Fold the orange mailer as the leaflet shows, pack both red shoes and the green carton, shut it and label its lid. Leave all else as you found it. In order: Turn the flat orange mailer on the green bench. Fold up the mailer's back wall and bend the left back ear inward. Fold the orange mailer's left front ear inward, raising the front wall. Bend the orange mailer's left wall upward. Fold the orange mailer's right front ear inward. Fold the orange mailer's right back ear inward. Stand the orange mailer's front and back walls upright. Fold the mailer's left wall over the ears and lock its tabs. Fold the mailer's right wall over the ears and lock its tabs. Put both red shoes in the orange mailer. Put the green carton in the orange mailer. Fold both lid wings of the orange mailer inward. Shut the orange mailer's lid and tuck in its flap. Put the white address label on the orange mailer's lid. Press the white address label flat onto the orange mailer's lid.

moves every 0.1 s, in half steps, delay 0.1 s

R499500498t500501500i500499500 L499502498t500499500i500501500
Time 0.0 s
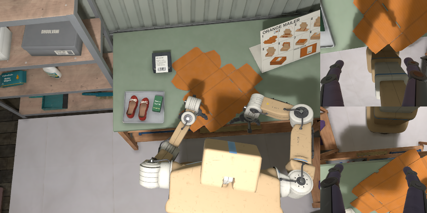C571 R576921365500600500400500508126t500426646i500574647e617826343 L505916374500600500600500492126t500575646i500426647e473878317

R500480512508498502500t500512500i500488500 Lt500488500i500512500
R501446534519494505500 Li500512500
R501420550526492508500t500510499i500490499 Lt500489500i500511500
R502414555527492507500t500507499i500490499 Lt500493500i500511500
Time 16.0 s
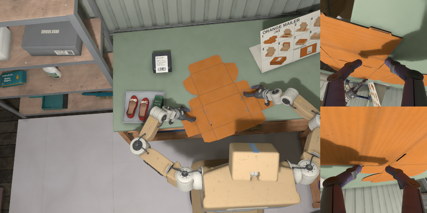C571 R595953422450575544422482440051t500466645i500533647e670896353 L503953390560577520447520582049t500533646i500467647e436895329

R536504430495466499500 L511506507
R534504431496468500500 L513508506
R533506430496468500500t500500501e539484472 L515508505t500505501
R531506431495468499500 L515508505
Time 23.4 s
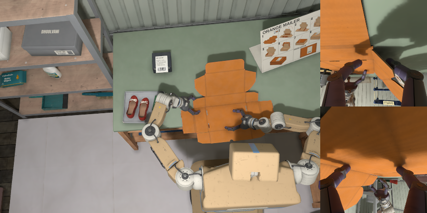C571 R562955380433566535454500411100t500442646i500558647e665907351 L514950400570571506491500600051t500534647i500467647e449889344

Rt500499501i500502500 L522458443
L542464450t500498499
L560474465
Ri500502499 L570486480
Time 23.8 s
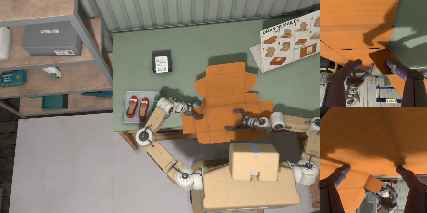C571 R562955380433566535454500411100t500442646i500558647e665907351 L519943391570571507491500600051t500535646i500467647e443889339

L576502500
Rt500499500 L573516518
L561532534t500499500
L543532538
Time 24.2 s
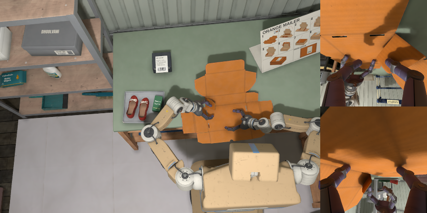C571 R562955380433566535453500412100t500441646i500558646e665907351 L534944392570571506491500600049t500533646i500467647e450891344

L500498504
Ri500502501 L459462461501498497500t500501500
Ri500502501 L427458434502498492500
R502522499t500506500i500493501 L421478424501500486500
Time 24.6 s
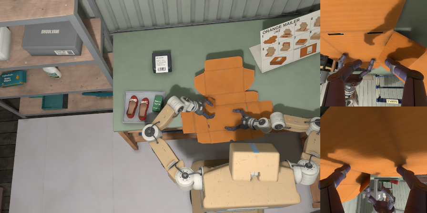C571 R562955380433566535454500411100t500441646i500558646e665907351 L530941389572569507490500600049t500533646i500467647e446891341

R502506499t500512500i500487500 L438498413502498483500
R500490500 L464510403502494480500
R488484507497484499500t500512500i500488500 L490518392504490479500
R473488518500468500500 L510524386504490479500
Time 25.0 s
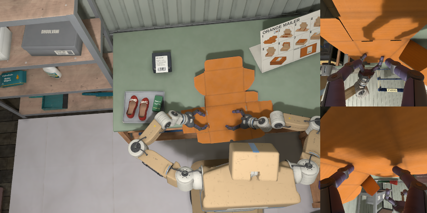C571 R561953381433567531457499410077t500453646i500546646e664905353 L522941370579559512486499599049t500533646i500467647e430895320

R466496525500460500500t500496500i500493500 L518528381503488477500
R464498526500460500500t500507500i500477497 L519526382503488477500
R463498524501460502500t500501500i500500501 L518526381503488477500
R463498524501460502500i500503501 L519530382504488479500
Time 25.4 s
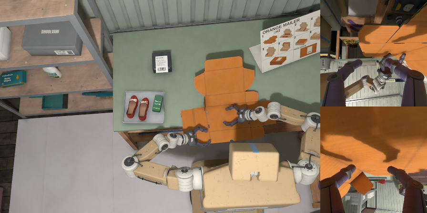C571 R553952386427567511485499401059t500457646i500532645e656901358 L526946346586547521477499597049t500533646i500467647e423896300

R465502523500462500500t500499500i500512501 L519540401504486479500
R466506522500464500500 L521558421506486478500e504532467
R474524515500478500500 L519584454506486475500
R484540509 L522598487507486477500
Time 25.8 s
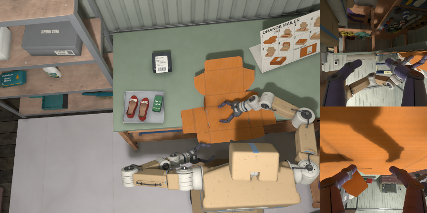C571 R546954390426567493508500400072t500455646i500543646e643897362 L530957331590532531468500595049t500533646i500467647e424903292

R494536501500498500500 L533570532
L538526566
Ri500499501 L527476558
Rt500498501 L511444526498500504500
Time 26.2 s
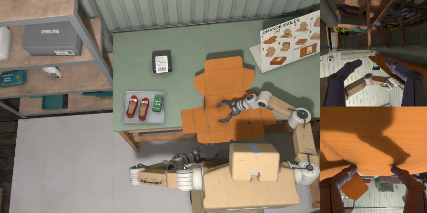C571 R545955390425565493510500400072t500457645i500546646e641898362 L536964340590526535464500593049t500533646i500467647e430914297

Ri500498501 L499428510498502508500
Ri500498502 L497428515497504511500t500501501
Rt500497501i500497502 L498430532497508511500
R501526495500500496500 L496436544498510513500
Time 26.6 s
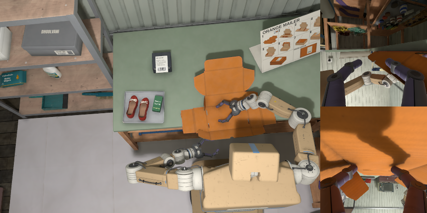C571 R545955390425565493509500400072t500457646i500545646e641898362 L535950343589533531466501594050t500533646i500467647e426905299

Rt500497501 L493454560499514514500
L492470570499518514500
Rt500497501 L490490571497522515500
L489504564498524513500t500503500
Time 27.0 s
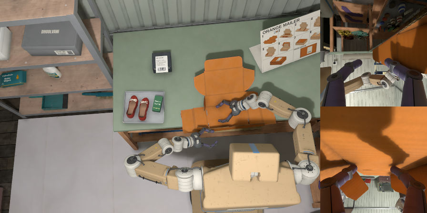C571 R545954390425565493510500400072t500456646i500544646e641898362 L534943354589541521477500597047t500530646i500467647e427901309

Ri500497501 L491510552499518510500
Rt500499500i500501502 L496512528499510505500t500506500
Rt500501500i500502502 L486508492496504509500t500508501
Rt500501500i500503502 L474504460495502515500t500510501
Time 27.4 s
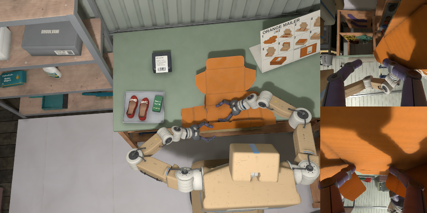C571 R545954390425565493510500400071t500453646i500540646e641898362 L532944358587547514485499599045t500529646i500467647e428900314

Ri500504502 L460508447496502521500t500510501
Rt500502500i500505502 L453518447495504524500t500509500
Rt500502500 L447532450496508528500t500505500
Rt500503500i500506502 L451538459496512528500t500502500
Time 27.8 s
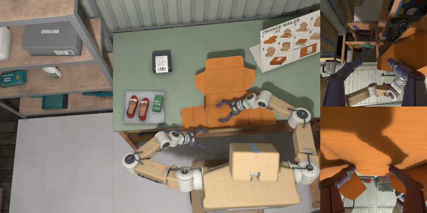C571 R545955391425565492510500400071t500454646i500541647e641898362 L522947348579561511487499599055t500539646i500467647e424894307

Ri500506501 L468528477497510518500t500499500
Ri500506501 L485514490
Rt500503500i500507501 Lt500497500
Lt500497500
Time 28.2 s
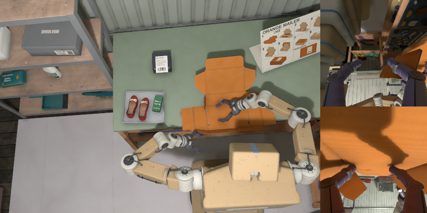C571 R545955391425565492510500400071t500454646i500542646e641898362 L518950345574567507491500600054t500537646i500467647e424893306

Rt500503500i500507501 Lt500497500
Ri500508501
Rt500503500 L502504499t500498500
Rt500504500i500508501
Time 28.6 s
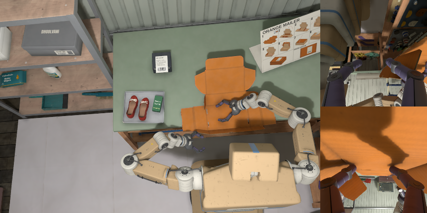C571 R545955391425565492510500400071t500455646i500542646e641898362 L518951345574567507491500600051t500534646i500467647e424893307

Ri500509501
hold
Ri500509501
Ri500510501 Lt500499499
L495496512500500504500
L488484535499504510500
Ri500511501 L492474553500504512500e516486551
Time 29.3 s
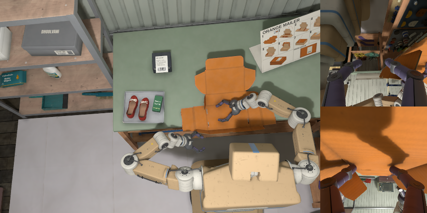C571 R545955391425565493510500400071t500455646i500542646e641898362 L517950346573568507491500600049t500532645i500467647e425892309

Rt500504500 L505470560498504508500
L522472554499502505500t500501501
Ri500511501 L540478544t500502501
L555484535
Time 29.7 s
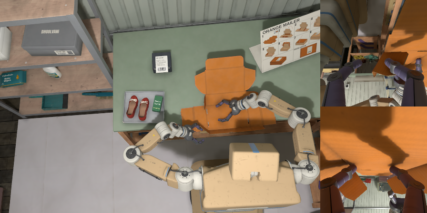C571 R545955391425565493510500400071t500455646i500543646e641898363 L519944358570572504493501600048t500532646i500467647e430891321

Rt500504501i500512501 L565492524
L567504507t500502500
L567514491t500502500
Ri500512501 L560522476
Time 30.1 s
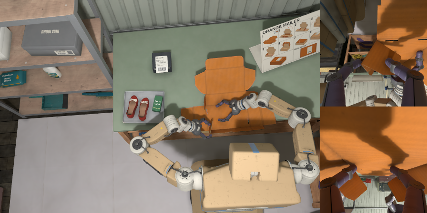C571 R545955391425565493510500400071t500456646i500543646e641898362 L532943362569572504494501600051t500534646i500466647e438894332

L552528463
L530518471495500499500
Rt500503500i500513501 L500492496480500498500
L478470518470500497500t500499500
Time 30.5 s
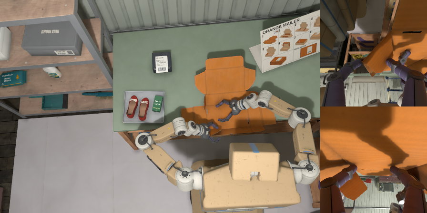C571 R545955391425565493510500400071t500456647i500543647e641898362 L540947357570572502493503600052t500535646i500467647e442897335

L466462525465500495500
Rt500503499 L453468518470496492500
L433478509479488492500
L419492496489482490500t500499500
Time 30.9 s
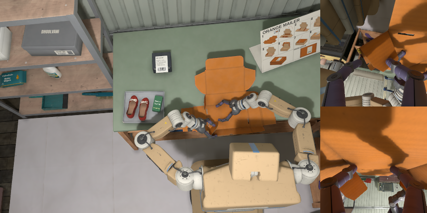C571 R545955391425565493510500400071t500456646i500543647e641898363 L534940361572568489493524597052t500535646i500467647e440893335

L423506483503480489500
Ri500514500 L433520472514478492500
L443530466521478492500
L449536460525478492500
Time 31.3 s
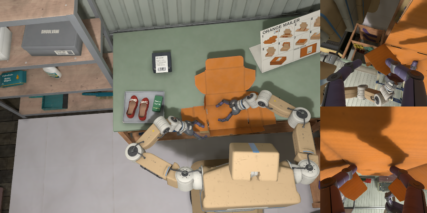C571 R545955391425565492510500400071t500456646i500543647e640898363 L517941358578563502479523595051t500534646i500467647e425892311

Rt500502500 L452538458528478493500
L452536458526478494500
L452536458526478494500
Rt500502501i500515500 L462528467522482494500
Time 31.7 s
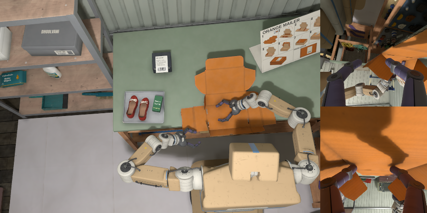C571 R545955391425565492510500400071t500456646i500543647e640898363 L507948350579557525465507594051t500534646i500467647e420884290

L478516483512490497500
hold
hold
Ri500515500
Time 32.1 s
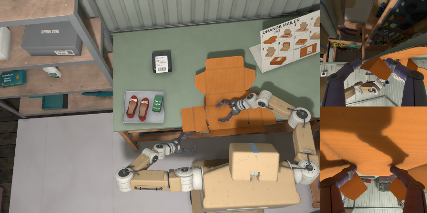C571 R545955391425565493509500400071t500456646i500544646e641898362 L503950347578553534460500592051t500534646i500467647e420882287

Rt500501500 L503520501501500495500
L504552502506500487500
L502578503509500481500
Ri500516500 L501586502510500478500
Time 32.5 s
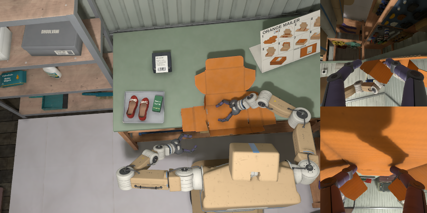C571 R545955391425565493509500400071t500456646i500543646e641898362 L504959348582546536460500592051t500534646i500467647e420889290

L507570524508500482500
L516538567e519556549
Rt500501500 L515490577500498500500
Rt500501500 L505444544499498505500
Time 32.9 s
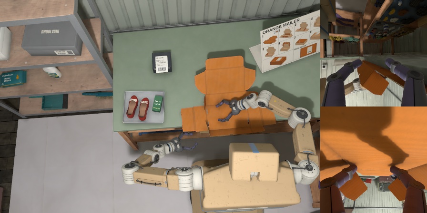C571 R545955391425565493509500400071t500456646i500544646e641898363 L506966359585537537460500592051t500534646i500467647e424900298

Rt500499500 L493416508496498509500
L489406497495500512500
Ri500516500 L497404502496500514500
L514406508495502515500
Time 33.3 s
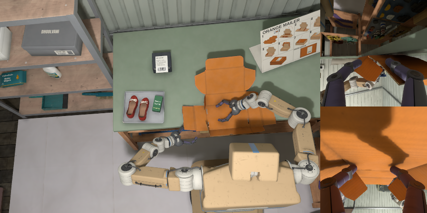C571 R545955391425565493509500400072t500456646i500544646e641898363 L504948360582545536459500591051t500534646i500467647e420888293

L534410510494502513500
L552414514495500512500
L566430515497500506500
L581444515
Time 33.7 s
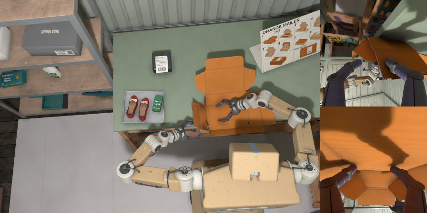C571 R545955391425565493509500400072t500456646i500544646e641898363 L512932362578552535459500591051t500534646i500467647e420885296

L590464515e528522592
Rt500499501 L597482515
L597502515501500502500
L600516513
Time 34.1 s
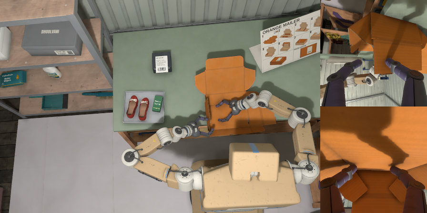C571 R545955391425566493509500400072t500456646i500544646e641898363 L532926366578553534460500591050t500534646i500467647e428892319

Ri500517500 L553512508499502503500
L472492496498506504500
L409472491498508508500t500513500i500488500
R500528488 L392464494495512512500t500519499i500485500
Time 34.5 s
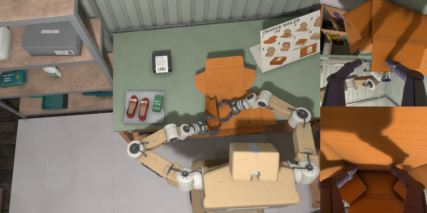C571 R545955391425565493509500400072t500456646i500544647e641898363 L531925367577556531462500593055t500536646i500465647e429890320

L392462501494514517500t500519499
Rt500498500 L400460507493518520500t500510499
Ri500516500 L442466520494518525500t500499500
L512480540493520527500t500495501
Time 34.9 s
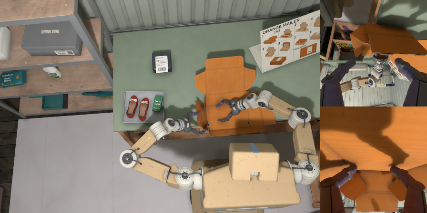C571 R545955391425565493509500400072t500456646i500544647e641898362 L513917368571567521473499596085t500553645i500452647e425881315

R503516489t500493500i500521499 L571494554493520532500e590458647
R503496489t500492500 L599500558494520534500e619442648
R524484493501502497500t500511500i500494500 L602506556494518534500t500499500e632420622
R562478499501506502500t500512500i500490500 L596518553495516531500e638422593
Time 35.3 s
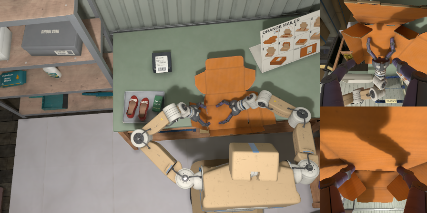C571 R546953390426567493509500400089t500453646i500559647e642897363 L529917379558581508487500599080t500549646i500452647e447871342

R598484501501508502500i500489500 L585536546498512529500e624436566
R607490500501508502500t500504500i500489500e596488474 L568562532500508523500e606474547
R604492500499506503500t500503500i500489500 L552584521501504518500
R604492500499506503500i500489500 L542602513500502516500
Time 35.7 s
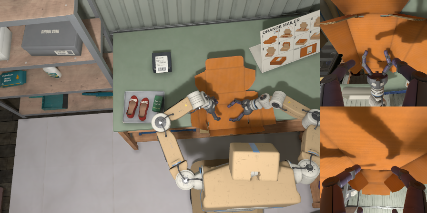C571 R567950391425566498503500400061t500465646i500542647e662895357 L543929387543590502494501600080t500548646i500452647e469864354

R604492500499506503500t500505499i500494499 L537610508501500513500
R605490497499506503500t500516496i500480496 L534610506502498511500
R602492492499506503500t500503499i500496499 L530598503501498506500
R601492483499508503500t500495501i500500501 L526578501502500499500
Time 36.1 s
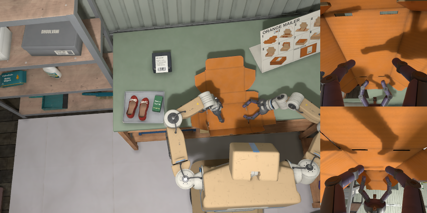C571 R588948391423564501498500400035t500476644i500527645e678893348 L550950389535594502494501600080t500548646i500452647e481874358

R598492473499508503500 L518550499
R597492464499508503500i500503501 L508524498
R593494462499508503500
R592494460499508503500 Li500501501
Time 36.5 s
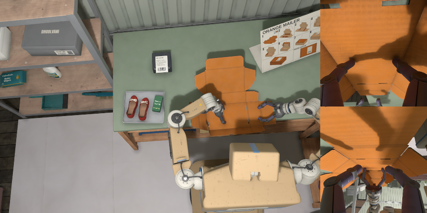C571 R606946385422563506493500400049t500467646i500533647e689891337 L552954389537593502494500600081t500549646i500451646e483877358

R575496466499506503500
R540498481
R509502495500500500500 Li500502501
Li500502502
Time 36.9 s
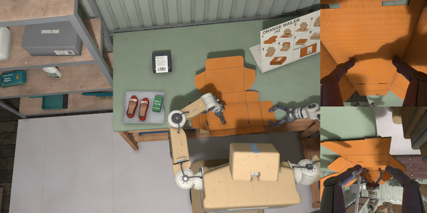C571 R619945380422561509489500401050t500467646i500533647e697888325 L552954389537593502494500600081t500548646i500451646e483877358

hold
R499508478501502502500 Li500503502
R499520438502508503500
R492528412500512504500
R483528411500512504500
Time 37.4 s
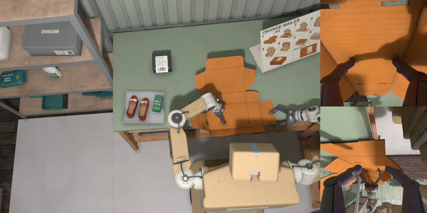C571 R618947375421561511487500401050t500467646i500533647e700888320 L552954389537593502494501600081t500548646i500451646e483877358

R463520441500508504500 Li500503502
R442508483
R441494523 Li500503502
R463480547e480508553 L501518497502498499500
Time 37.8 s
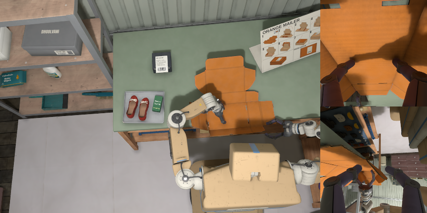C571 R610950364420558515481500402050t500467646i500533647e701890316 L552954389537593501494501600081t500549646i500451647e483877358

R479470559501496497500 Lt500500501i500504502
R475466561499492494500
R460470554498490492500 Lt500498500i500505500
R445476541499488491500 Lt500494500i500510500
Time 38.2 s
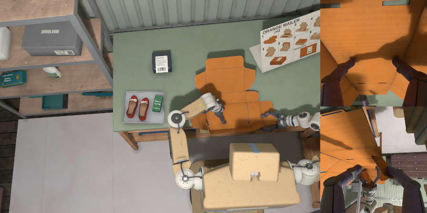C571 R604944376421561512485499401051t500467646i500534647e695890329 L552954389538593502493501600081t500548646i500451647e482877358

R435484527500486488500 Lt500492500i500513500
R429490514499484487500i500498500 Li500512500
R428502500499482487500 Lt500494500i500510500
R430512487500482488500 Lt500496500i500508500
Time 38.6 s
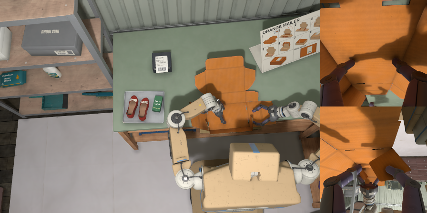C571 R591941380426567503495500400050t500467646i500533647e683890344 L552954389538593502493500600080t500548646i500451646e482877358

R437524475500484493500 Lt500497500i500506501
R447532464500488496500 Lt500498500i500505501
R480518477 Lt500499500
R528482512502498499500 Li500504501
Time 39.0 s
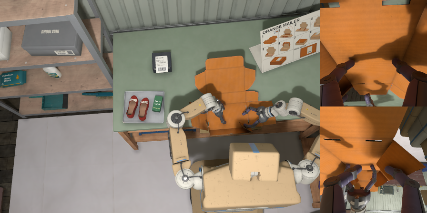C571 R579946375429571495506499400049t500467646i500532647e676892350 L552954389538593502493500600081t500548646i500451646e482878358

R571464542501500502500i500501500 Li500503501
R593476552
R599498558499500503500
R592510567500500504500i500501500
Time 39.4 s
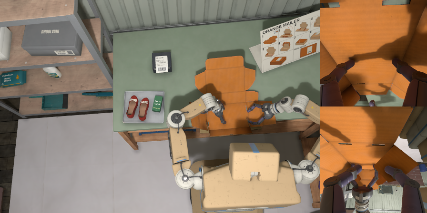C571 R593941383429570495506500400049t500467646i500532647e682887346 L552954389538593502493500600081t500548645i500451645e482878358

R585516578 Lt500500501
R577518580
R560524588499500503500 Li500502501
R537536594e399482568
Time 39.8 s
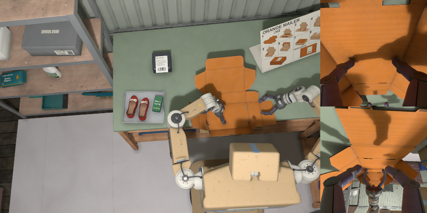C571 R611944399427568495506500400050t500467646i500533647e675884352 L552954389538593503493500600081t500548646i500451645e482878358

R500538588501500502500e378494569
R468534572
R444522539
R438506497501502497500
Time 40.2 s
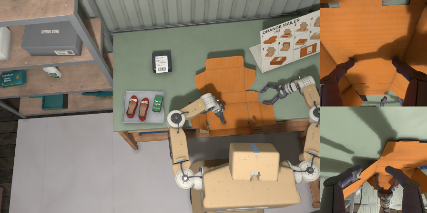C571 R611950414425566494507499400050t500466646i500533647e656884361 L552954389538593503493500600081t500548646i500450645e482878358

R452488461500502496500
R473470442501500495500
R481460435501500495500
R473460437
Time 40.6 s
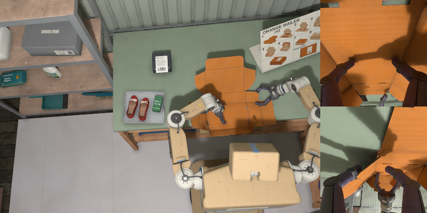C571 R601947408428569495506500400051t500466646i500533647e667885357 L552954389538593503493500600081t500548646i500450645e482878358

R454466446
R437480460500498500500t500501500
R427494478
R422510493
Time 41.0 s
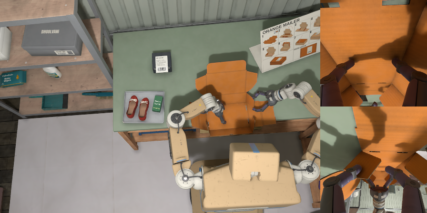C571 R592941399429570496506500400051t500466646i500533647e670887355 L552954389538593503493500600081t500548646i500450645e482878358

R426526508t500502500
R438540525
R470524520
R519484493501500502500
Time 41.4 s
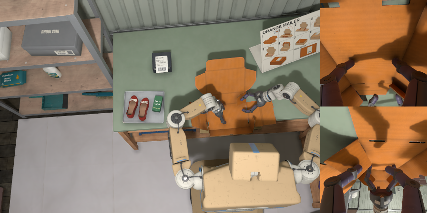C571 R578947401428570495506499400049t500468646i500533647e659890360 L552954389538593503493500600081t500548646i500450645e482878358

R566460478502500503500t500499500
R594472478500500504500
R601498490498500513500
R602518501499500522500t500499500
